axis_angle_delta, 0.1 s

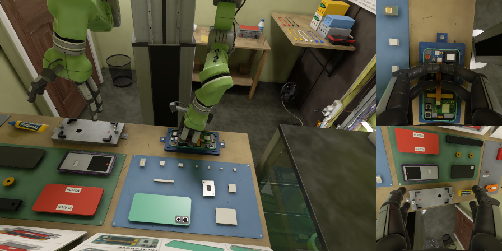R 355 -276 202, 6 -33 -94, -19 -93 31, 126, tips 18 -74 147, 18 74 147, -18 74 147, -18 -74 147. L 343 40 21, -5 -28 -96, -98 19 -1, 0, tips 18 8 130, 18 -6 130, -18 -11 131, -18 10 131. Base. Camera 797 -47 550, -69 15 -71, 14 99 7

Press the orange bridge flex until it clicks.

right rotation: 0.01 -1.00 0.02 0.1; thumb: 0.0 0.0 0.0; index: 0.0 0.0 0.0; middle: 0.0 0.0 0.0; ring: 0.0 0.0 0.0
left position: 0.0 0.0 0.0; gripper: 1.1; thumb: 0.0 0.6 0.0; index: 0.0 -0.8 0.0; middle: 0.0 -0.4 -0.1; ring: 0.0 0.5 -0.1
base: 0.0 0.0 0.0
